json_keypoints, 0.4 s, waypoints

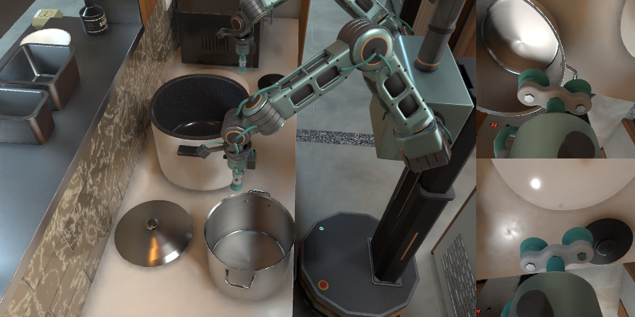R 600 -306 185, 0 0 -100, 9 -100 0, 40. L 548 338 276, 0 0 -100, 0 -100 0, 40. Camera 472 1031 1123, 7 -67 -74, -99 -11 0
{"right": {"points": [599.9, -306.7, 305.0, 597.1, -276.6, 185.1, 602.6, -336.4, 185.0]}, "left": {"points": [548.3, 338.5, 395.8, 548.3, 308.5, 275.8, 548.3, 368.5, 275.8]}}

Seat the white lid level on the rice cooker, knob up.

{"right": {"points": [615.7, -368.2, 262.2, 612.1, -338.8, 142.1, 619.0, -398.4, 142.3]}, "left": {"points": [548.0, 338.4, 396.1, 548.0, 308.4, 276.1, 548.0, 368.4, 276.1]}}
